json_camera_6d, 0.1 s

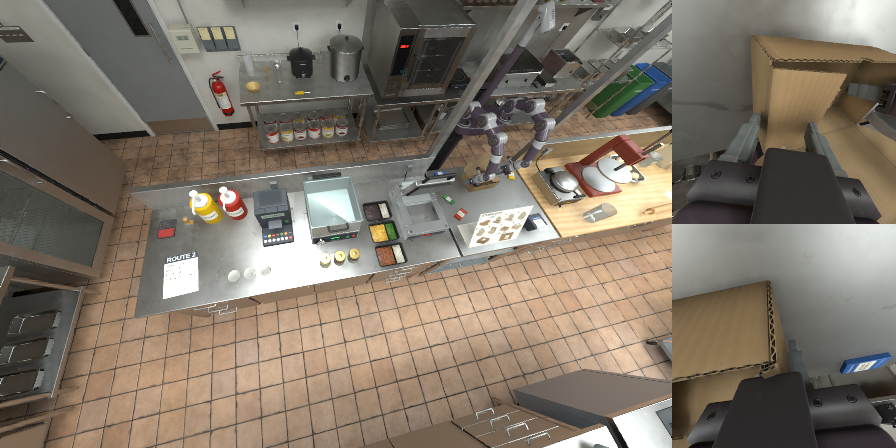R 1123 -355 1932, -20 4 98, -96 21 -20, 14. L 1343 -430 1910, -54 19 82, -84 -1 -54, 64. Base. Camera 1540, 6 -43 -90
{"right": {"position": [1.123, -0.355, 1.932], "rotation": [0.213, 0.977, 0.008, -0.956, 0.210, -0.204], "gripper": 0.014}, "left": {"position": [1.343, -0.430, 1.910], "rotation": [0.095, 0.981, -0.167, -0.839, -0.011, -0.544], "gripper": 0.064}, "base": [0.000, 0.000, 0.000]}

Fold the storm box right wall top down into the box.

{"right": {"position": [1.122, -0.357, 1.941], "rotation": [0.197, 0.978, 0.071, -0.952, 0.208, -0.225], "gripper": 0.000}, "left": {"position": [1.335, -0.419, 1.927], "rotation": [0.097, 0.986, -0.137, -0.869, 0.016, -0.495], "gripper": 0.061}, "base": [0.000, 0.000, 0.000]}
